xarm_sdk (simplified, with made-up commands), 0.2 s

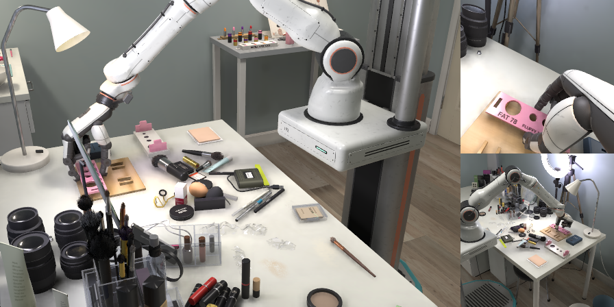R 729 -235 771, 2 21 -98, 100 -9 0, 31, tips 21 30 177, 22 103 178, 9 62 99, -14 57 88, -30 57 79. Base. Camera 983 1023 1423, -44 -78 -44, -87 49 0
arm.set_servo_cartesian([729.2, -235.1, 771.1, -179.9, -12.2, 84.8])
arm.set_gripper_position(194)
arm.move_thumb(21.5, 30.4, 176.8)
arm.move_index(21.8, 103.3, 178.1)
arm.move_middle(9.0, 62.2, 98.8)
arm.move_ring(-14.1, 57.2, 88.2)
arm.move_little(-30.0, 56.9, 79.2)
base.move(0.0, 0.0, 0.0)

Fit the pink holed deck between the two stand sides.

arm.set_servo_cartesian([729.2, -235.1, 778.0, -179.9, -12.2, 84.8])
arm.set_gripper_position(101)
arm.move_thumb(22.2, 38.1, 175.7)
arm.move_index(22.5, 95.8, 177.1)
arm.move_middle(9.0, 62.2, 94.8)
arm.move_ring(-14.1, 58.2, 84.2)
arm.move_little(-30.0, 57.9, 76.2)
base.move(0.0, 0.1, 0.0)
